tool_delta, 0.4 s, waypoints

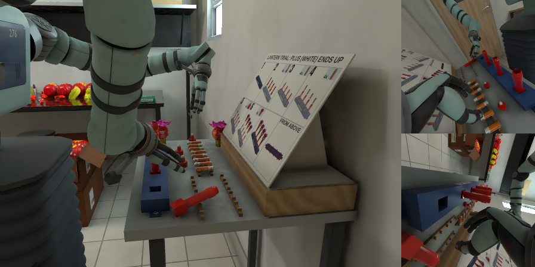R -51 243 585, 75 63 20, -27 1 96, 29, tips 12 19 104, 17 60 105, 3 60 105. L -21 175 908, -23 97 -6, -27 0 96, 39, tips 13 -14 104, 18 -66 105, 3 -66 105. Base. Camera 1107, 0 28 96, 100 0 0

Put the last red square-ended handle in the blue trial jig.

R486470527492552487501t500500500i500500500m500500500 L500500500500500500501t499501500i500500500m500500500 B500500500
